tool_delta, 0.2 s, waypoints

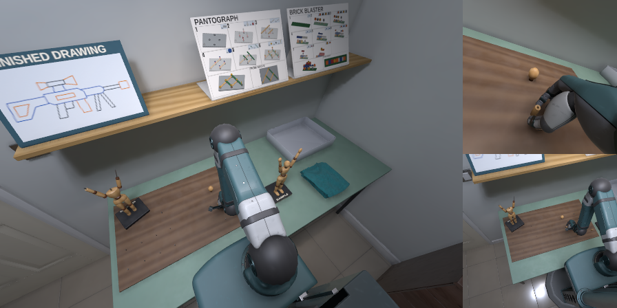R -71 915 467, -29 96 0, 1 0 100, 13, tips 15 27 124, 15 67 126, 7 43 74. Base. Head -28 47. Camera 947, 0 73 68, 100 0 0

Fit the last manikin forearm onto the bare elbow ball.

R500500500500500500495t500505500i500495500m500500500 B500500500
